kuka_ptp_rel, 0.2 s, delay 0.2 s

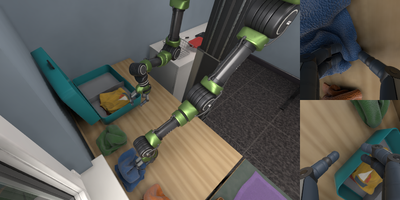R joints -15 -6 111 22 -110 47, 449 -100 172, 42 0 -91, 79 -50 36, 40, tips 0 -29 145, 12 28 146, -12 28 147. L joints -4 29 40 -5 -91 -8, 608 190 25, 31 -5 -95, -92 23 -31, 30, tips 0 24 145, 12 -23 147, -12 -23 147. Torso joints 762. Base. Camera 773 421 942, -41 -49 -77, -80 60 3

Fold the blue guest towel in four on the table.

R: PTP_REL {A1 -0.02, A2 -0.09, A3 0.12, A4 0.00, A5 0.01, A6 0.01}
L: PTP_REL {A1 -0.01, A2 0.17, A3 -0.42, A4 0.00, A5 0.28, A6 0.03}
L: GRIP(0.0)
L: SET_thumb({thumb_x 0.0, thumb_y -17.5, thumb_z -9.6})
L: SET_index({index_x 0.0, index_y 15.0, index_z -6.4})
L: SET_middle({middle_x 0.0, middle_y 14.9, middle_z -6.4})
